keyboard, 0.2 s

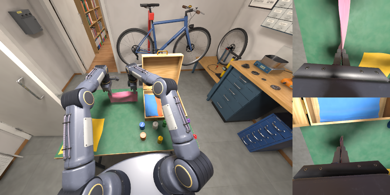R -97 586 587, 0 100 0, 8 0 -100, 3. L -298 588 570, 0 100 0, 7 0 -100, 3. Base. Head -12 48. Camera 1597, 0 75 67, 100 0 0

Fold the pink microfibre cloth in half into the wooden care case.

R> d11 r24 w3 q2 z2 L> d11 r25 s4 q2 z2
